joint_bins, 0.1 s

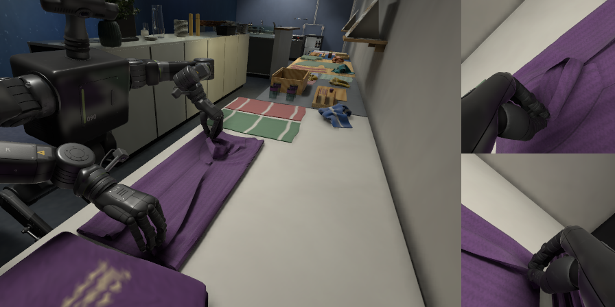R joints -47 109 38 133 13 -53 97, 509 -289 837, 41 -1 -91, 91 0 41, 0, tips 17 39 125, 22 53 126, 8 50 126, -13 47 122, -27 49 109. L joints 98 62 -85 142 56 -86 80, 412 195 855, 0 0 -100, -100 0 0, 0, tips 13 -39 124, 22 -49 125, 5 -49 125, -12 -47 122, -28 -49 109. Torso joints 170. Base. Camera 769 -609 1249, -29 84 -47, 94 35 5

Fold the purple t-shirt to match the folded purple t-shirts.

128 128 128 128 128 128 128 0 128 128 128 128 128 128 128 128 128 128 128 128 128 128 128 127 128 128 129 127 128 129 0 128 128 128 128 128 128 128 128 128 128 128 128 128 128 128 128 128 128 128
